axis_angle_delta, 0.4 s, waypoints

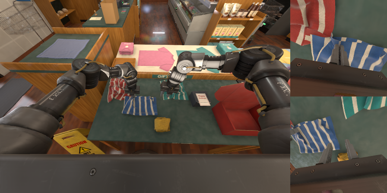R 534 -140 943, 6 17 -98, -4 -98 -17, 36. L 602 95 834, 5 -1 -100, -5 -100 1, 2. Base. Head 0 54. Camera 123 0 1502, 58 0 -81, 0 -100 0

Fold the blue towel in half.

right position: 0.0 0.0 0.0
left position: 0.0 0.2 -0.3; gripper: 4.2
base: 0.0 0.0 0.0
head: -0.1 -0.1
